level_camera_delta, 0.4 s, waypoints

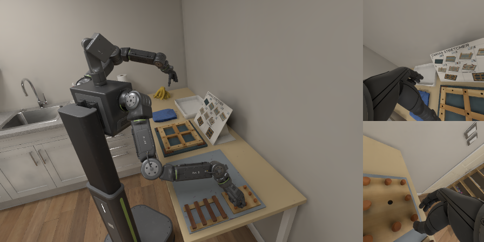R 192 802 610, 0 100 0, 79 0 -61, 29, tips 13 18 104, 20 60 106, 6 60 105, -9 34 55, -18 33 50. L -94 405 1298, 0 100 0, -50 0 -86, 81, tips 13 10 103, 18 -89 104, 3 -90 105, -11 -90 102, -24 -88 86. Base. Camera 1682, -4 48 88, 100 8 0

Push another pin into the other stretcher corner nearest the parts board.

R500524500500500500486t499506500i500492500m500492500r500500499l500500500 L500500500 B500500500
